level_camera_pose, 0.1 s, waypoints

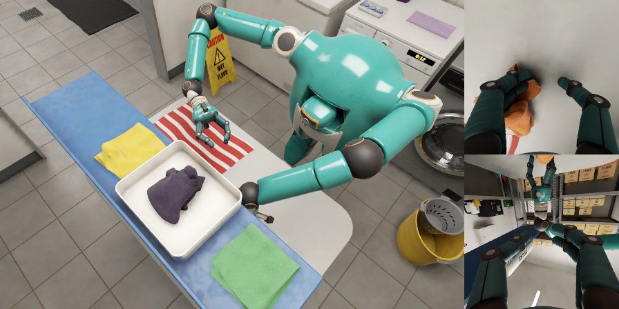R -27 773 563, 42 9 -90, 91 0 42, 32, tips 0 -25 145, 12 24 147, -12 25 147. L 71 967 353, 1 100 2, -44 2 -90, 45, tips 0 35 145, 12 -24 147, -12 -29 146. Base. Camera 1809, 2 83 55, 100 -2 0
R493693391542509410591500542032t500500500i500500500m500500500 L518742338501600502456502410045t500500500i500500500m500500500 B500500500

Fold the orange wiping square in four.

Rt500500501 L518740338502600502456502410066t500514500i500493500m500498500
